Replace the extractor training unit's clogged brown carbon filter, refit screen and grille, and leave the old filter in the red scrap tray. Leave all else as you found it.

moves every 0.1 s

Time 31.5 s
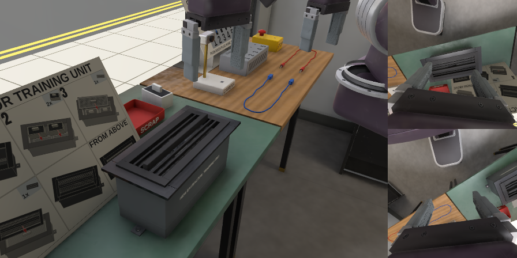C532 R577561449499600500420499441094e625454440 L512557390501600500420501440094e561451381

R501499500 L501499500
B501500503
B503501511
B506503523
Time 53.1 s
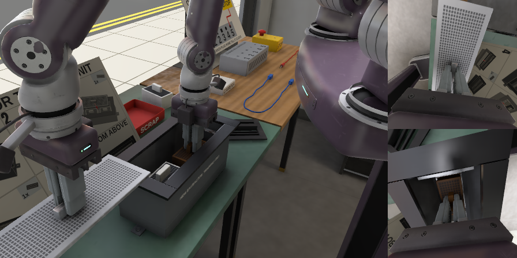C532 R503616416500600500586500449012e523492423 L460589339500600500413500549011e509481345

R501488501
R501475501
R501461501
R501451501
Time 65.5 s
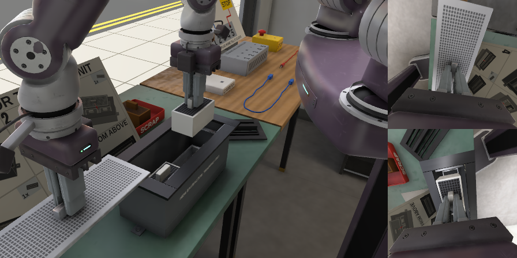C532 R503586416500600500586500450012e537469429 L460589339500600500413500549011e509481345

hold
R502508500
R502519500
R501531501
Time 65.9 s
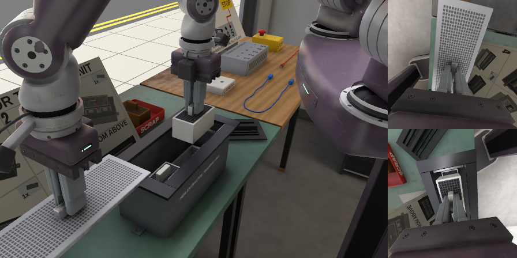C532 R503590416500600500586500449012e535472428 L460589339500600500413500549011e509481345

R501538501
R502539501
R502533501500501501500
R502524501
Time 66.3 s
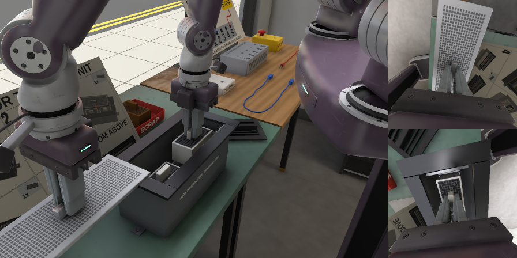C532 R503608416500600500586500449012e527484425 L460589339500600500413500549011e509481345

R502517501
R501513501
R501512501
R501511501
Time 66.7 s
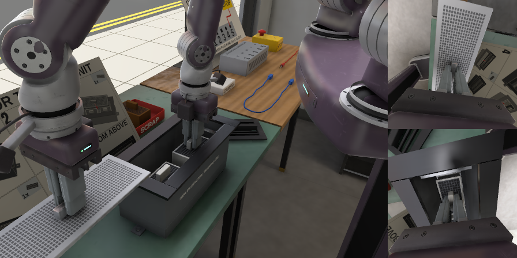C532 R503614416500600500586500449012e524490424 L460589339500600500413500549011e509481345

R501510501
R501506501
hold
hold
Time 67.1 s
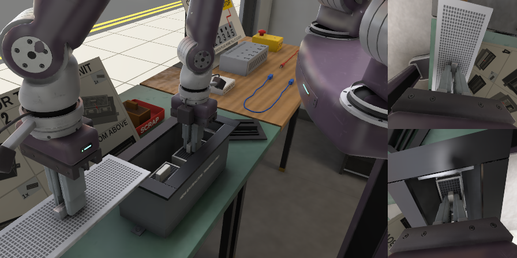C532 R503616416500600500586500449012e523492423 L460589339500600500413500549011e509481345

hold
R502500501500500500526
R502499501
hold
hold
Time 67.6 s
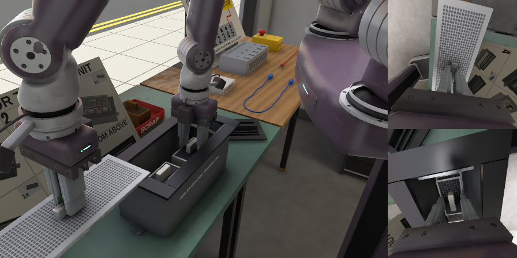C532 R503616416500600500586500449038e523492423 L460589339500600500413500549011e509481345

hold
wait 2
R501488500500500500492 L506499510
R501474501 L512501521
R504462506 L519501532
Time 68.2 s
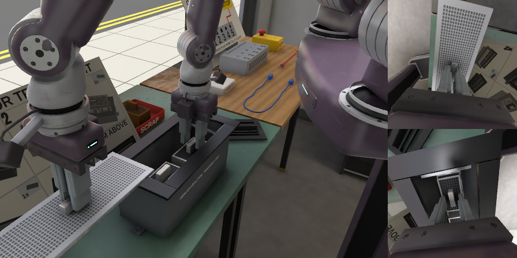C532 R503611416500600500586500449030e525488424 L462590343500600500413500549011e510480347

R508457514 L524502540
R516466527500504500500 L527503545
R523479539500509500500 L527503546
R525490543500515499500 L527503546
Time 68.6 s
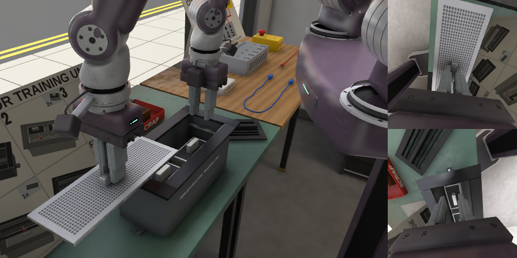C532 R509597426499600500583501444030e533474433 L472591360499600500413500549011e514477358

R524496541500518499500 L527504546
R524501540501519499500 L527504546
R524505540501520500500 L527503546
R523510539501520500500 L527503546
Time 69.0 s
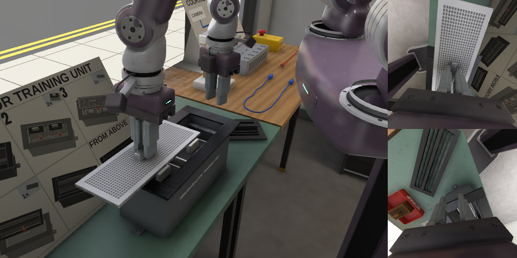C532 R518597444500600500564500423030e535472445 L483593380499600499413500549011e518475370

R523515538500520500500 L527504546
R521522535500520500500 L525505544
R519528531500519500500e484526533 L523506540e506502515
R515533526500519500500e490518518 L518507531e504505521
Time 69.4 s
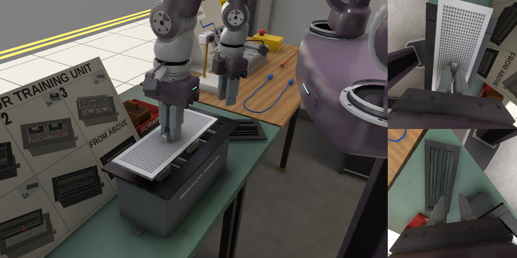C532 R527607459500600499540499408030e530480459 L494596398500600499413500549011e523476381

R514536522501520500500e484538529 L513507521e501502512
R513538520501519500500 L508505510
R512538518501517500500 L502501503501500500500
R510531514501511500500
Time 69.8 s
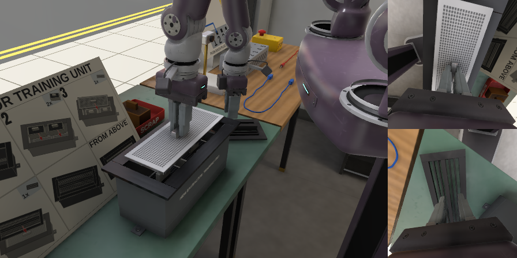C532 R532623468500600499514499401030e524496471 L497598404500600500413500549011e524478386

R508520510501506501500
R505510505
hold
hold
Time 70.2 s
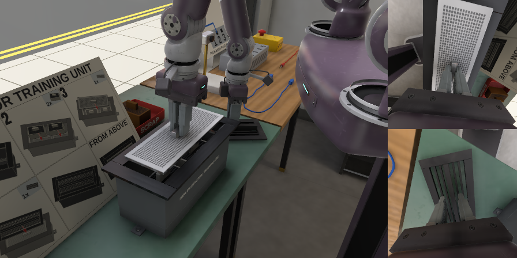C532 R534629471500600500508500400030e524503475 L497598404500600500413500549011e524477386

hold
hold
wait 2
L501499498
hold
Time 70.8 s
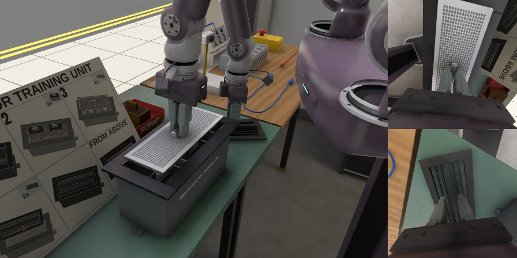C532 R534629471500600500508500400030e524503475 L497598404500600500413500549011e523477386

hold
hold
R492501499 L500504499
R483503498 L500510499
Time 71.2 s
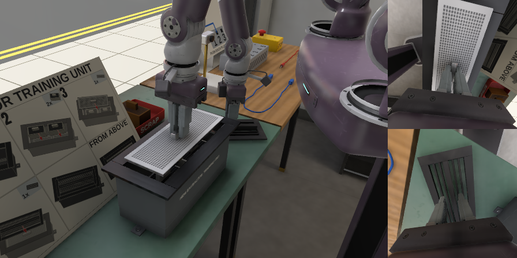C532 R531629471500600500508500400030e523503475 L497599404500600500413500549011e523478386

R477506497 L500512499
R477508497 L501511499
R485509498 L501513499
R496510499 L501515499
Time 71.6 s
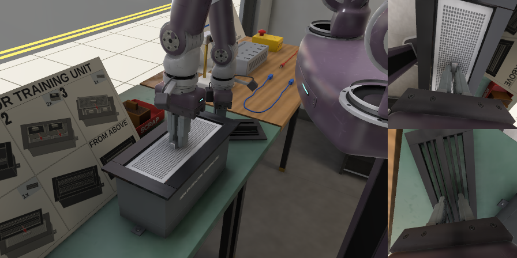C532 R523633470500600500508500400030e520506471 L497606404500600500413500549011e520483387

L501514499
R501501499500500500500 L501510500
L501505499
hold
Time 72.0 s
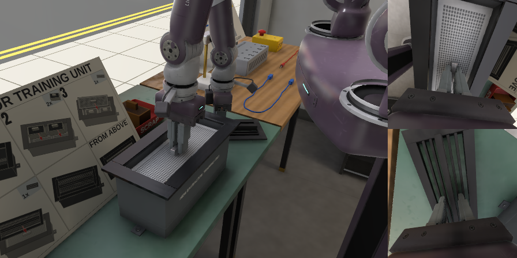C532 R523634470500600500508500400030e519507471 L497609404500600500413500549012e519486389

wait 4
R500499499
hold
hold
hold
R500499499500500500470 L501501499500500499522
L501500499
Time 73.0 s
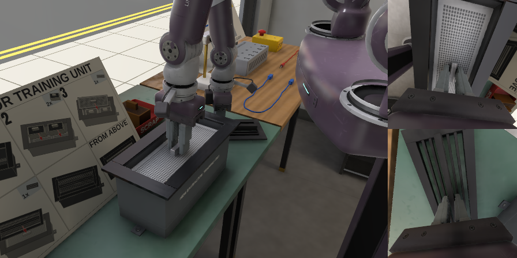C532 R523634470500600500508500400012e519507471 L497609404501600500413501549033e518486389

L501499499
hold
hold
hold
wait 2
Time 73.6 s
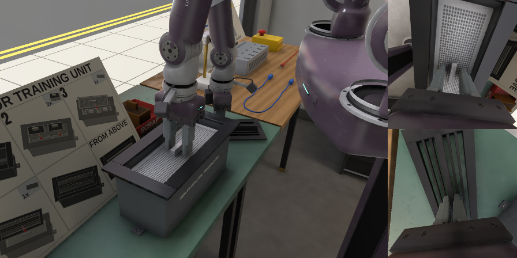C532 R523634470500600500509500400012e519507471 L497609404501600500413501549033e518486388

R501487500 L501488499
R501474500 L500476497
R501459499 L495467487
R501447499 L489464475
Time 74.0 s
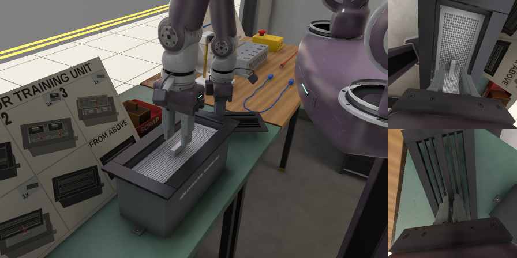C532 R523624470500600500508500400012e522497470 L496601402500600500413500549033e521479385

R500442498500499500500 L482470464
R500442498500497500500 L477479457
R499443497500492500500 L475486453
R497446492500487500500 L474490452
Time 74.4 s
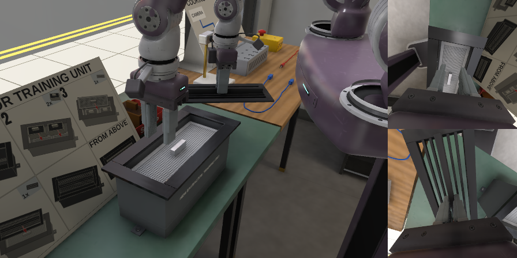C532 R523600470500600500514500401012e535474465 L487591385501600501413500549033e521473372

R491458477500484500500 L474492452499500501500
R484472462500482500500 L474493451
R480486452500481500500 L473493450
R477495448499481500500 L474493451
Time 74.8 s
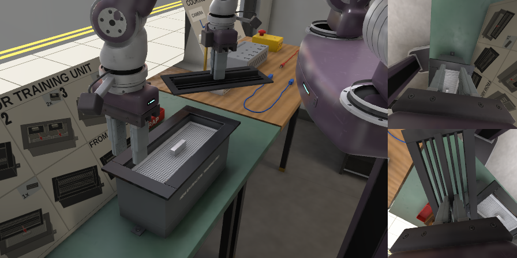C532 R517587456500600501539501408012e541465452 L475587365500600501413500549033e517473359

R477498446499481500500 L475493454
R478498447499481500500 L477494458
R479498447499481500500 L483495467
R479499447498482501500 L489496478
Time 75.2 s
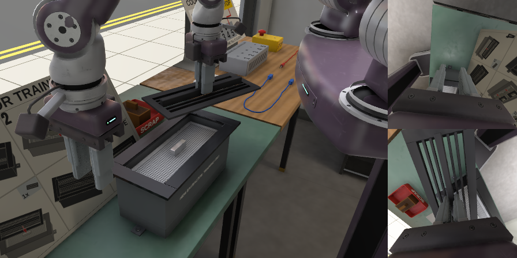C532 R507587433501600501563501422012e537467438 L465585348500600501413500549033e513476350

R478499447498482501500 L495498489
R478500448499482501500
R479506451499482500500 L501499500
R482513457499485501500 L501499501499500500500
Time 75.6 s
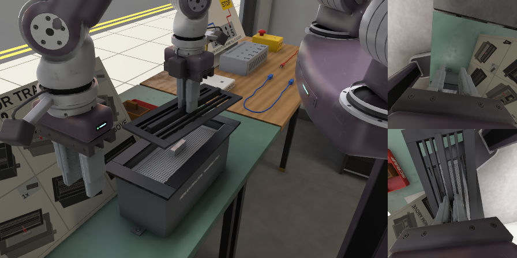C532 R498588411501600501581500441012e534473425 L464585345500600501413500549033e513477348

R488519471499490501500 L501499501
R495520486499495501500
R499513496
hold
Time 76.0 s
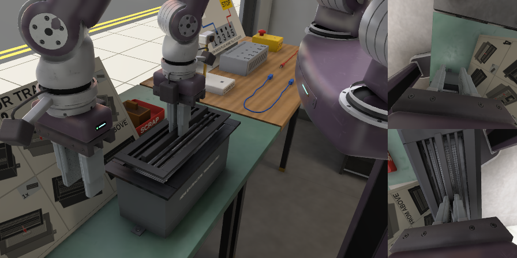C532 R495597402500600500586500449012e529481420 L463585345500600500413500549033e513477349

hold
hold
hold
hold
R502498501 L501499502
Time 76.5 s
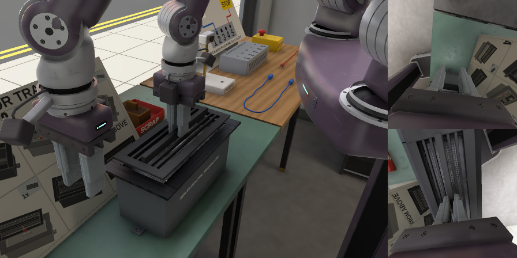C532 R495597402500600500586500449012e529481419 L464585345500600500413500549033e513477348

R502498502
L502498502
hold
hold
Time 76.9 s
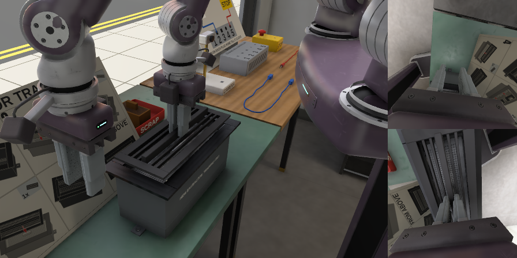C532 R495597403500600500586500449012e529481420 L464585345500600500413500549033e513477349

hold
R502503501
R502509501500499500500
R502510501 L501499501
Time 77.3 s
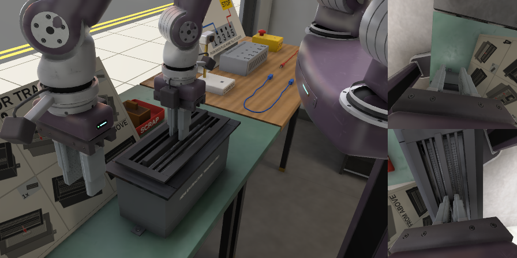C532 R495599403500600500586500449012e529483419 L464585345500600500413500549033e513477349

R501508500
R501503500
hold
hold
R501500501499500500512
